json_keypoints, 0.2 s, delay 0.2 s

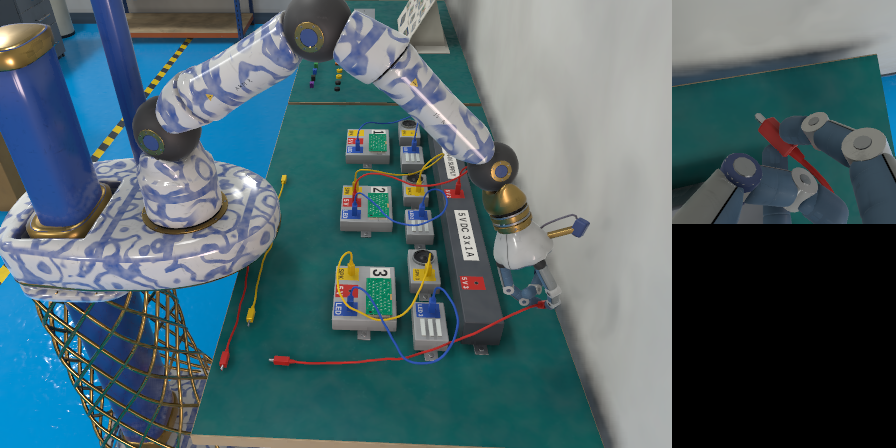R 694 -173 129, 42 -25 -88, -61 -79 -7, 18, tips 0 29 102, 11 -1 144, -11 -1 144. Base. Camera 400 -826 780, -5 79 -61, 100 5 -2
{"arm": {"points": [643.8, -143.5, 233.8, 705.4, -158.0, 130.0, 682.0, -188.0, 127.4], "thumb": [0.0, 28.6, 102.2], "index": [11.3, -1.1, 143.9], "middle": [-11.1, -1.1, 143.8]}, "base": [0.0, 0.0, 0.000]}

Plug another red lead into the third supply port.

{"arm": {"points": [624.3, -87.0, 235.1, 672.1, -127.6, 132.2, 665.5, -148.2, 139.7], "thumb": [0.0, 28.4, 101.4], "index": [-4.5, -2.7, 135.4], "middle": [5.0, -2.9, 135.1]}}
